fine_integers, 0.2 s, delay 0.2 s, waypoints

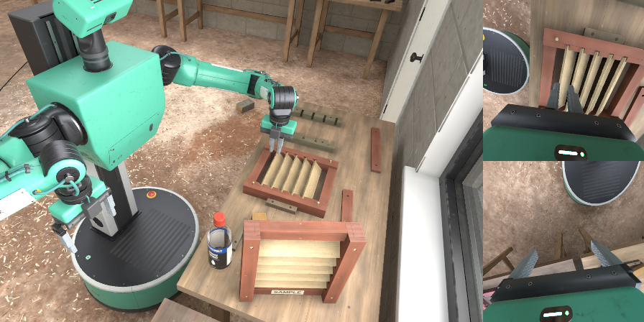R 311 -340 205, 0 0 -100, 0 100 0, 110. L 528 259 108, 0 1 -100, 99 13 0, 16. Base. Camera 824 -596 859, -33 66 -67, 88 48 4
31150,-34009,20452,3,31412,24,11000,52788,25891,10809,-20743,-23562,-97,1584,0,0,0

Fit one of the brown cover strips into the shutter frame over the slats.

31306,-33927,20483,8,31426,-17,11000,52955,26010,10741,-20734,-23567,-45,1584,4130,2720,68
